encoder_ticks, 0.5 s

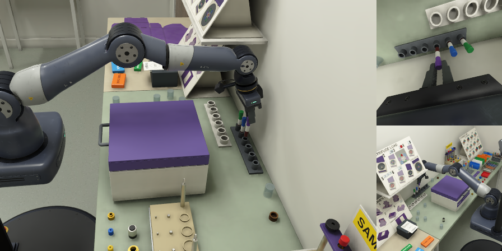R joints -1 72 23 1 70 -2, 791 13 122, 27 2 -96, -5 100 0, 15. Torso joints 494. Base. Camera 400 -862 792, 16 78 -61, 99 -16 6
2039,2863,2305,2058,2845,2021,15,494,0,0,2048

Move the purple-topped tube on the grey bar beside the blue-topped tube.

2040,2867,2307,2058,2839,2021,10,494,0,0,2048
